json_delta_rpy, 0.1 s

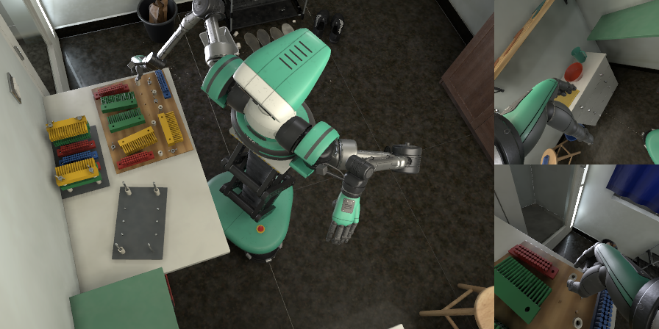R 88 -689 96, 32 -12 -94, -34 -94 0, 17, tips 15 24 124, 15 70 126, 6 43 74, -10 40 66, -21 39 59. L 197 401 482, 1 0 -100, -87 -50 -1, 96, tips 15 12 123, 21 -106 124, 4 -106 125, -13 -107 122, -28 -104 102. Base. Camera 727 388 1766, -35 -22 -91, -65 75 7

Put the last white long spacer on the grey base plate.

{"right": {"position": {"x": -2.8, "y": -1.6, "z": -5.5}, "rotation": {"roll": 0.1, "pitch": -0.1, "yaw": -0.4}}}
